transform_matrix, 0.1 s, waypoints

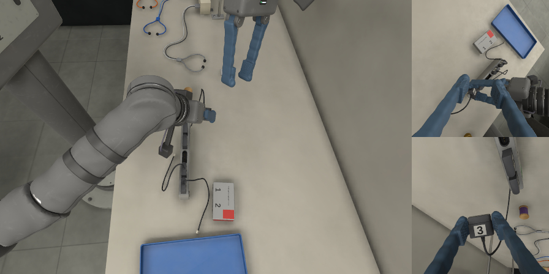R 598 -13 977, 24 53 -81, -96 1 -27, 39. L 667 3 1142, 6 -41 -91, -58 -76 30, 38. Camera 679 -343 1499, -9 45 -89, 96 27 4
right matrix: 0.135 -0.962 0.237 0.598 -0.845 0.012 0.534 -0.013 -0.517 -0.272 -0.812 0.977; gripper: 0.039
left matrix: 0.814 -0.578 0.057 0.667 -0.510 -0.759 -0.406 0.003 0.277 0.301 -0.912 1.142; gripper: 0.038

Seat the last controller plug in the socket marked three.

right matrix: 0.036 -0.961 0.274 0.612 -0.803 0.135 0.580 -0.023 -0.595 -0.241 -0.767 0.986; gripper: 0.029
left matrix: 0.818 -0.573 0.056 0.665 -0.505 -0.761 -0.408 0.006 0.276 0.306 -0.911 1.146
